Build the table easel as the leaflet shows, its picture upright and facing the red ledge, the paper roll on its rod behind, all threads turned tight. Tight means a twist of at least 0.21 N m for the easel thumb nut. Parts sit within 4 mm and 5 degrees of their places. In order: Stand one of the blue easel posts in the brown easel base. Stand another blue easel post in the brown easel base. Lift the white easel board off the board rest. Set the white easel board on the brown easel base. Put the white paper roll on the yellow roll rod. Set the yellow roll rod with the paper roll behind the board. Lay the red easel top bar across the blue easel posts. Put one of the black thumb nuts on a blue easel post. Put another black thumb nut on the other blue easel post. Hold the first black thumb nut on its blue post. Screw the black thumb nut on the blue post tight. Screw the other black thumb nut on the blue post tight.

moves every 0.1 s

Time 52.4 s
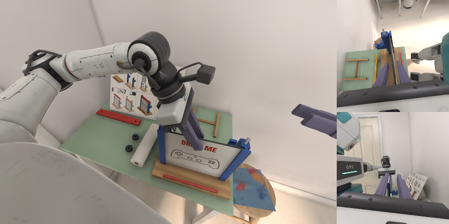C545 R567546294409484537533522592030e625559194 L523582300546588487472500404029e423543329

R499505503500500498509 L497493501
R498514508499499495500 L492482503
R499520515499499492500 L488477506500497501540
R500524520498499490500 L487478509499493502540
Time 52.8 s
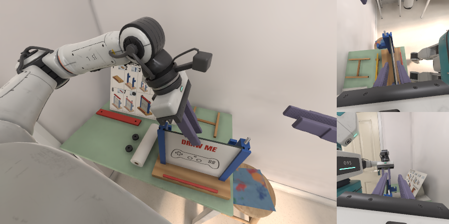C545 R566551297407490536534520592038e625560198 L520576301546588488474501403029e420540328

R500526524498499489500 L487482517499488503540
R501526527498499489500 L486486529498484503540
R501527528498499488500 L485491540498482504540
R501527529498499488500 L484496547498482504523
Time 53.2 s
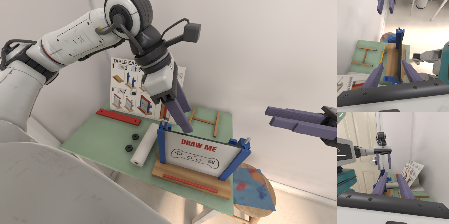C545 R566563309406507534535517592039e623560211 L514569313544590496496497400077e416536326

R501528528498499488500e493494532 L483501550499482504500
R500529526498499488500e492494529 L481506550499482504500
R498531523499499487500e492494525 L480510546499482504500
R496534520499500487500 L479514542499481504500
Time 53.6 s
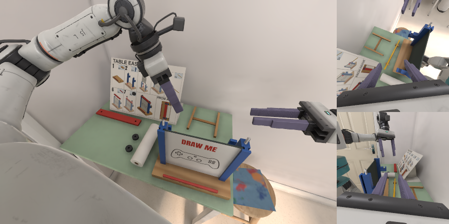C545 R566576320408525531535513593039e620557224 L506571334538592504523495403081e411537324

R494536516498500487500 L479518535499481504500e488501494
R493536513498500487500 L478521527500482503500
R492537509498500487500 L477524518500482503500
R491538505498500487500 L477528509499482504500
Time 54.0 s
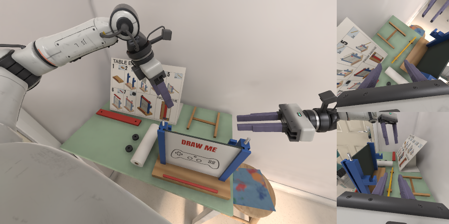C545 R563592326415543530537509593039e616557231 L496581347531594513550495413081e405538321

R490538501499500487500 L477530500499482504500
R490537497499501488500 L477531492499482503500
R491535495498501488500 L478532485499482503500
R493533495498500489500 L479534480498481503500
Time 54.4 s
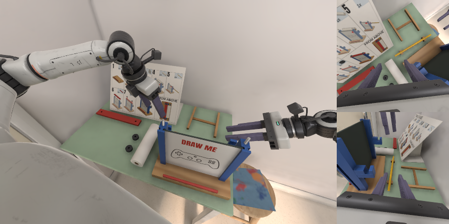C545 R559609325424559529538504592039e616558232 L486595344522596518572497431081e399541316

R494529496499500490500 L481535476498481503500
R496525496499500491500 L483534474498482503500
R498519497499500493500 L487531476499483502500
R499515499499501495500 L490527482499484502500
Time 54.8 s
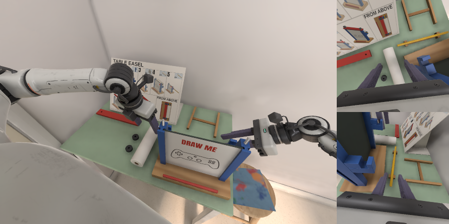C545 R557620324433569528539500592039e615558232 L479610333512597521588499453081e395544313

R500512500499501497500 L494521489498487502500
R500510500 L497517494498491501500
R500508500 L499514498499495501500
R500505500e500499501 L500512499
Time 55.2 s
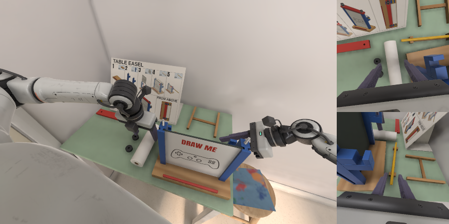C545 R557624324435571528539500592039e614559233 L477618330507598521594500467081e397547314

R500502500 L500509499e501500501
R500501500 L500504500
R500500500
hold
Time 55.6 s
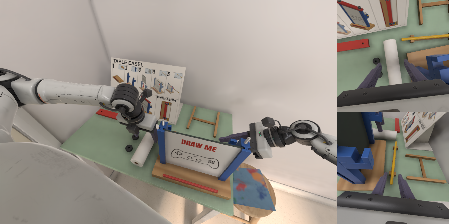C545 R557625324435571528539500592039e614559233 L477620330507598520594500467081e397547315

L500500500
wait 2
R500507500 L499511500
R500515500 L499522500
R500518500500499499500 L499526499
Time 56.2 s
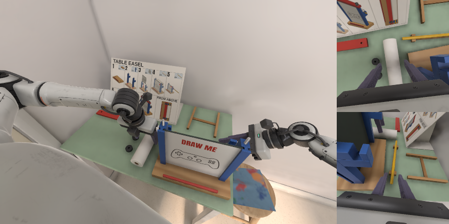C545 R557628324435571528539500592039e614560234 L477625330507598520594500467081e398549315

R500516500 L499525499
R499512499 L499520499
R500509499 L500514500
L500507500
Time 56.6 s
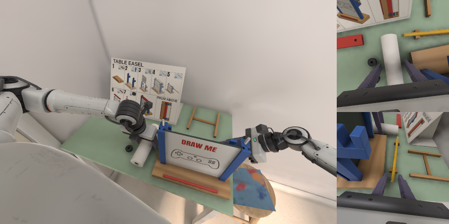C545 R557634323435571527538500592039e612563234 L476634330507598520594500467081e398552314

hold
hold
R500500500500500500462 L500500500500500500466
L500500500
hold
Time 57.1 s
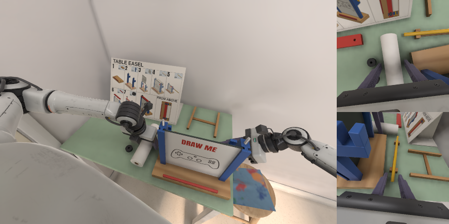C545 R557634323435571527538500592039e612563234 L476634330507598521594500467081e398552314

hold
hold
hold
hold
hold
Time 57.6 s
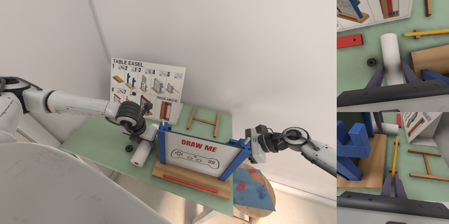C545 R557634323435571527539500592011e612563234 L476634330507598521594500467055e398552314

R500492500 L500489500500500500504
R500484500 L500478501500501500500
R503477499499500501500 L501469507499507499500
R506475496497499502500 L502465512498513499500
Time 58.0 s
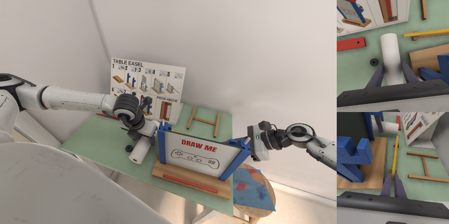C545 R557628323435571527539501592011e614560234 L476626331508598519593499462055e397549314

R511474494496499502500 L504462518499516499500
R516474491496499502500 L507461520499517498500
R521475489496498503500 L510462518499517498500
R525477487496498503500 L513464515499517499500
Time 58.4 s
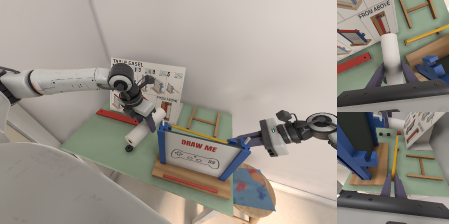C545 R564617320432570521537507593011e617555232 L479610339515598514580496440055e396544313

R528479486497498502500 L516466510499518499500e513490511
R529481485497498501500 L519468504499518499500
R529481485 L520471499499517499500
R530482484498499501500 L521474494499517499500
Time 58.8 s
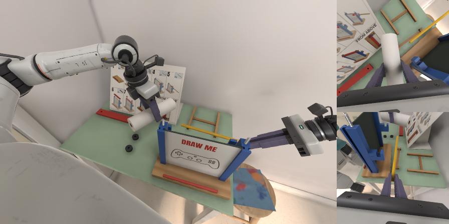C545 R577608313430570517535512593011e620551227 L487596341519598507561494421055e402541319

R530483484498498501500 L522477490499517499500
R530483484498498501500e504490493 L522480488499517499500
R529483484e505488493 L522483486499517499500
R529483484499499500500 L520486484498517499500
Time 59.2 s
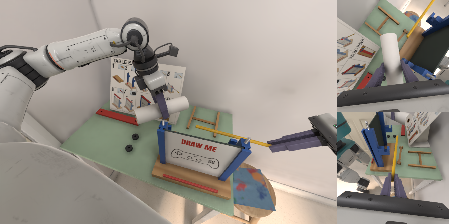C545 R590600306429569514532514594011e622547223 L497587336521598500538491408055e410539324

R528483483499498500500 L519489483498517499500
R527482483499498500500 L517491484499518499500
R523482484 L516494485499518499500
R518482486500498500500 L514497485498517499500
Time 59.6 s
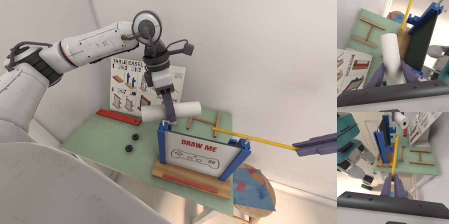C545 R601592299429569512530515594011e623543220 L504583329521597492512489401055e418538327

R510485490500498499500 L511501486498517499500
R502488494501498499500 L508503489499517499500
R494492497501498499500 L506504492499516499500
R489495500 L504505494498514499500
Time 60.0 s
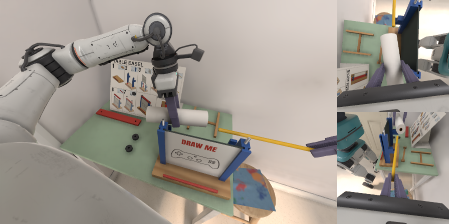C545 R603587296430570510528514595011e624541218 L508585324519597484486487402055e424540329

R489498502 L502505496499511500500
R492499502 L500505498499508500500
R495500501 L500507499500505500500
R498500501 L500508500
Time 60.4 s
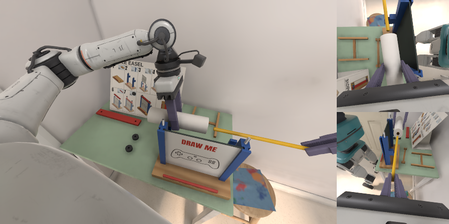C545 R600586296430570510528514595011e624541218 L509588322517597480473485405055e425541329

L500506500
R499500500
hold
hold
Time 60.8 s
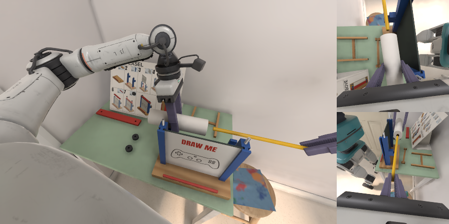C545 R599586296430570510528514595011e624541218 L509589322517597481473486405055e425542329

hold
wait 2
R496500501
R492501502
R491501503501499500500 L500499500500501499500
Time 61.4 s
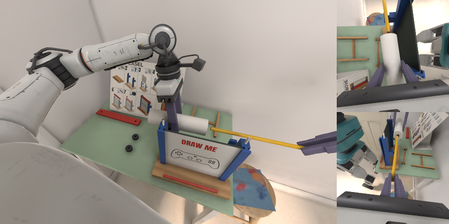C545 R597586297430570510527514595011e624541218 L509589322517597481473486405055e425542329

R493500503
R493500502500500500500
R493500501
R493500502
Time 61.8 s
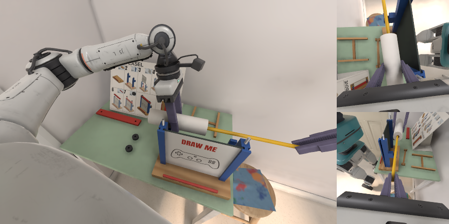C545 R594587298430570510527513595011e624541218 L509589322517597480472486405055e425542329

R493500502
R492500502
R493499502
R496499501
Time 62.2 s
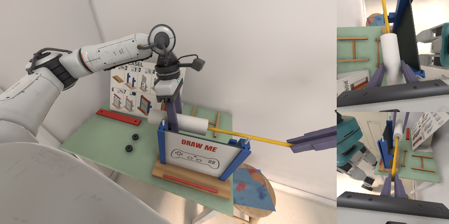C545 R591586299430570510527513595011e624541218 L509589322517597480472486405055e425542329

hold
R500500500
hold
R498500500 L501499500
R491500502 L506499498
R483500505 L511499497
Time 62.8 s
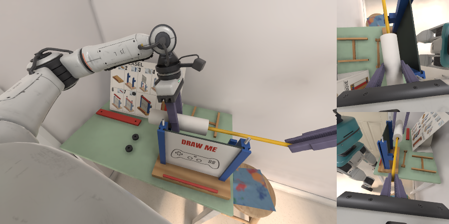C545 R589586299430570510527513595011e624541218 L510589322517597480472486405055e426542329

R477500506e499497504 L514499496
R475499507 L514499496
R475499507 L515499496
R475500507 L515499495
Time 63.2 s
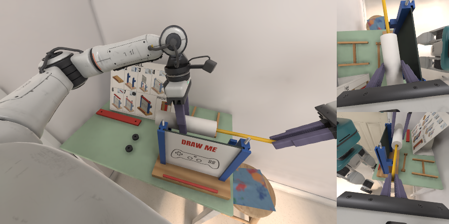C545 R579586302430571510527513595011e624541220 L516589320517597480472486405055e432542331

R476500507 L515499495
R476499507 L515499496
R475499507 L516499496e515495502
R475500507 L515499496
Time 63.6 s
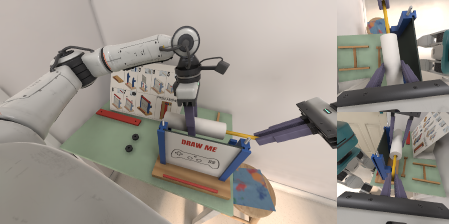C545 R568586306430571510527513595011e622541224 L523589318517597480472486405055e439541332

R476500507 L513498496
R477500506e496495510 L511499496
R482500505e497496506 L508499497
R488499503 L506499498
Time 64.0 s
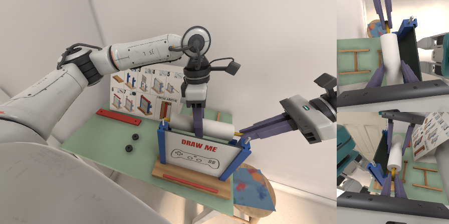C545 R558586308430571510527513595011e620540228 L528589317517597480472486405055e443540332

R494500501
L501500500
R500500500
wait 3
R501500500500500500517
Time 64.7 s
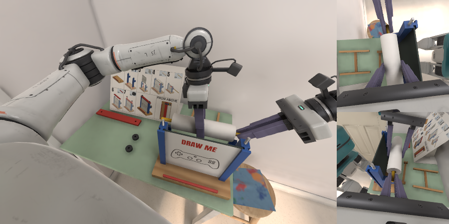C545 R557587309430570510527513595011e620541228 L529590317517597480472486405055e444541332

hold
hold
hold
hold
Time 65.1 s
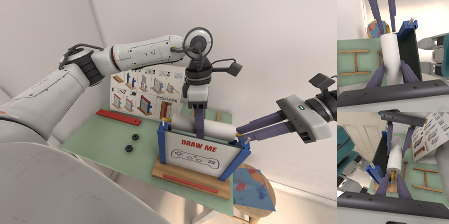C545 R557587309430570510527513595028e620541228 L529590317517597480472486405055e444541332

hold
R501499500 L500499499
R505494499 L498504496
R511489498 L497509492
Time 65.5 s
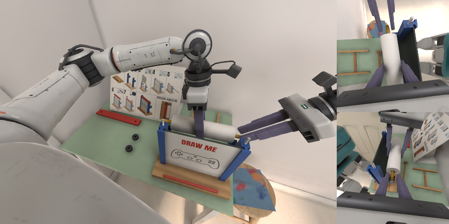C545 R558585309430570510527513595028e620540228 L528591315517597481472486405055e444541332

R520487496 L498511493
R525487494 L499509496
R517491496 L499507498499500500500
L499506500
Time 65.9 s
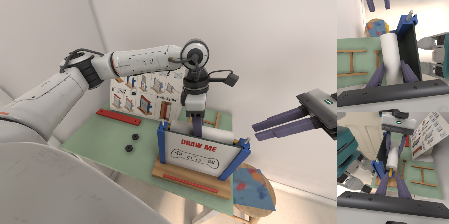C545 R566581307430570510527513595028e622539225 L528595314517596480472485405055e442543332

L500505501
L500503500
L500503499
L500504500
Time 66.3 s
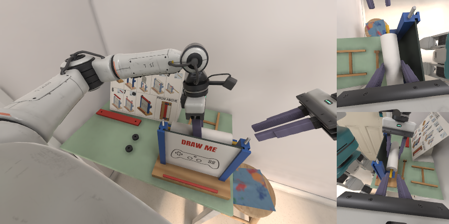C545 R566581307430570510527513595028e622539225 L528597314517596480472485405055e442545332

L500505500
L500505500
L500503500
hold
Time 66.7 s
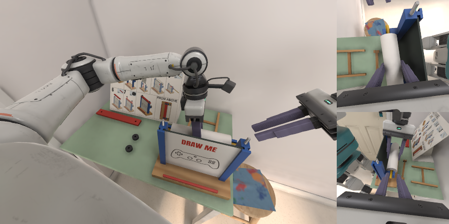C545 R566581307430570510527513595028e622539225 L528599314517596480472485405055e442546332

hold
L500500500501500500500
L500502500
L500503500
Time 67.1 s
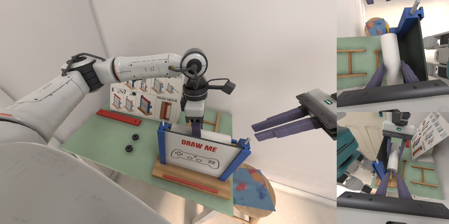C545 R566581307430570510527513595028e622539225 L528600314517597481472486405055e442546332

L500504500500500500519
L500503500
hold
hold
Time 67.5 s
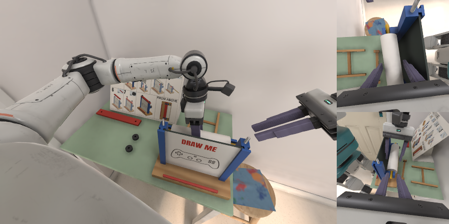C545 R566581307430570510527513595028e622539225 L528601314517597481472486405074e442546332

L500498500
L498488502
L496477505
L495471506
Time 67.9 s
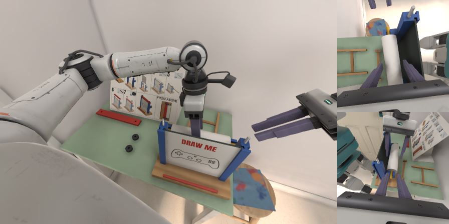C545 R566581307430570510527513595028e622539225 L527595315517597481472486405074e442544332

L492471507500500501481
L483475513499500503500
L473482520499501505500
R500500500 L465494526499501505500
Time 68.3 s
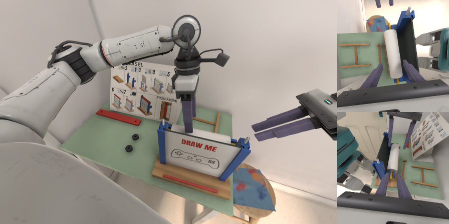C545 R566581307430570510527513595028e622539225 L518585322513597480472484405069e438539332

L460504528500501505500
L458511528501501504500
L458513527501501503500
L458514526501501503500
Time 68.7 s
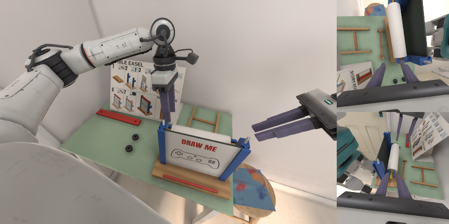C545 R566581307430570510527513595028e622539225 L500590334508598480472483406055e425540329

L459514527501501503500
L459514527501501502500
L458515526502501502500
L458515525
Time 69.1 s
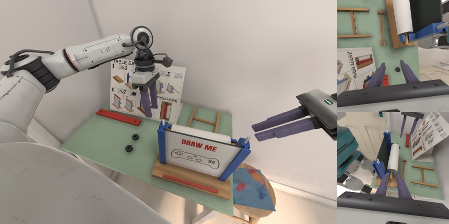C545 R566581307430570510527513595028e622539225 L481596346505598482471484406055e414542325

L459514525502501502500
L458514525502501502500
L458515525502501502500
L458515524503500502500
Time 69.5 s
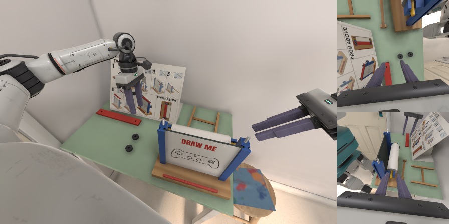C545 R566581307430570510527513595028e622539225 L463603357502599484470486406055e405543320

L458515524503500501500
L457515524503501501500
L457516524504501501500
L459517523505501501500
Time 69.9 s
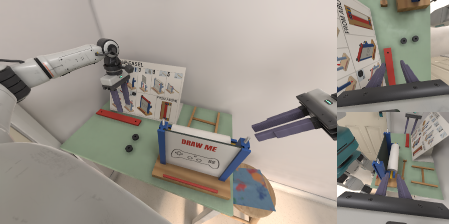C545 R566581307430570510527513595028e622539225 L444610367501599489469490405055e398544316

L460519522505501501500
L464520519505501501500
L470521516506501501500
L481521511506501501500
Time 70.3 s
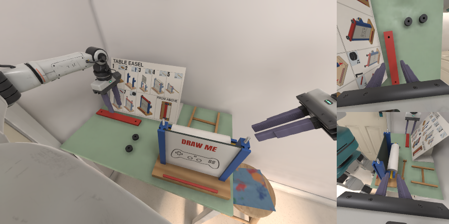C545 R566581307430570510527513595028e622539225 L429619375500600497467497405055e394545312

L491520506505501500500
L497516502
L499512500501500500500e500498501
L501506500
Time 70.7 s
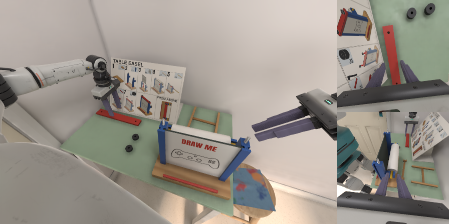C545 R566581307430570510527513595028e622538225 L428625376500600500467500406055e393545311

hold
L500500500
hold
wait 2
L500510500
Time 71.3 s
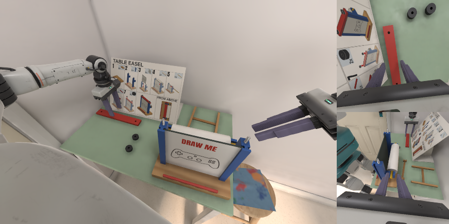C545 R566580307430570510527513595028e622538225 L428625376500600500467500406055e393545311

L501519499
L501522499
L501520499
L500516499
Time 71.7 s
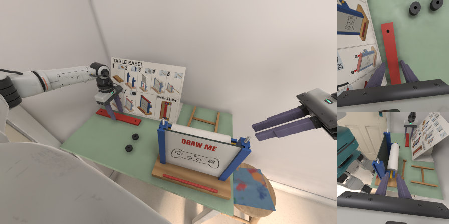C545 R566580307430570510527513595028e622538225 L428634376500600500467500406055e394547312

L500511500
L500506500
hold
hold
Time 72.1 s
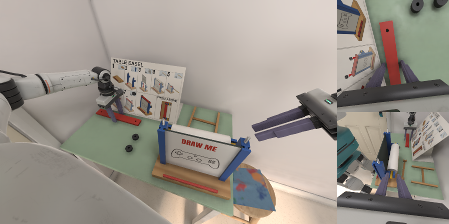C545 R566580307430570510527513595028e622539225 L428637376500600500467500406055e394548312

L500500500500500500460
L500500500500500500460
L500500500500500500460
L500500500500500500460
L500500500500500500490
L500500500500500500490
L500500500500500500490
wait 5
